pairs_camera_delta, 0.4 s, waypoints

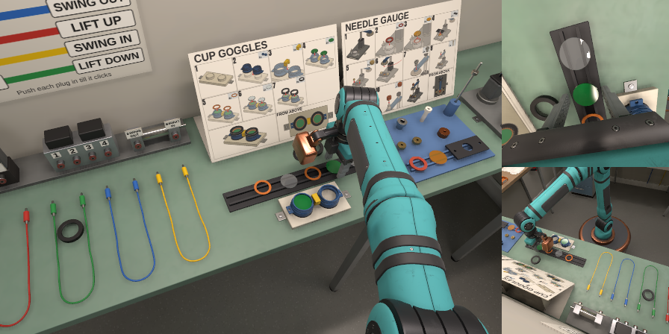R 234 -7 1005, -3 60 80, 36 75 -55, 60. Camera 821, 3 -60 -80

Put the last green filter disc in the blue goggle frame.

position x=+0 y=+0 z=+0 rotation rx=+0.0 ry=-0.3 rz=-0.2 grip=-21
